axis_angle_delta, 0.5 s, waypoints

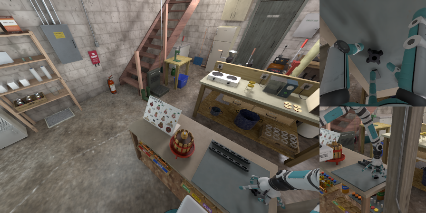R 564 -150 61, 0 1 -100, 96 28 0, 80, tips 0 -48 147, 112 -36 130, 28 39 146, -28 39 147, -112 -36 130. Base. Camera 8 240 954, 57 49 -66, 65 -76 0

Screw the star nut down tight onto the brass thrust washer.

position: -0.1 0.1 -0.3; rotation: -0.85 -0.52 -0.02 0.3; gripper: 8.0; thumb: 0.0 0.0 0.0; index: 0.2 0.0 -0.1; middle: 0.0 0.0 0.0; ring: 0.0 0.0 0.0; little: -0.1 -0.1 -0.1
base: 0.0 0.0 0.0
